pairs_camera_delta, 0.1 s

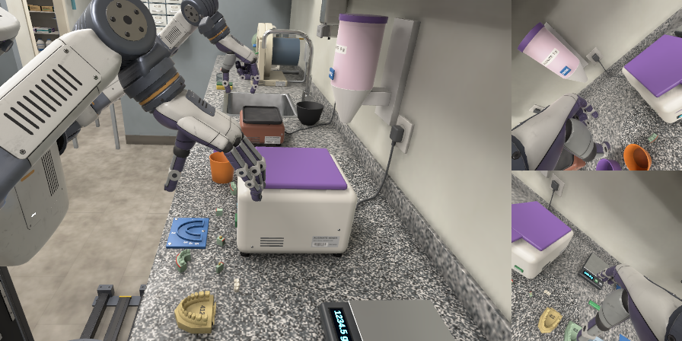R -60 19 487, -5 89 46, 100 1 7, 96, tips 15 -12 123, 21 106 124, 4 106 125, -13 107 122, -28 104 102. L -40 -222 938, -5 86 50, -100 0 -10, 33, tips 15 -14 124, 16 -79 125, 6 -44 75, -10 -40 66, -21 -39 60. Camera 529, 5 -89 -46

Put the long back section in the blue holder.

R: position x=+0 y=+0 z=+0 | L: position x=-2 y=+29 z=+5 rotation rx=+2.0 ry=-1.4 rz=-0.3 grip=-15 thumb thumb_x=+0 thumb_y=-10 thumb_z=+0 index index_x=+0 index_y=+12 index_z=+0 middle middle_x=+0 middle_y=+1 middle_z=+1 ring ring_x=+0 ring_y=+0 ring_z=+0 little little_x=+0 little_y=+0 little_z=+0
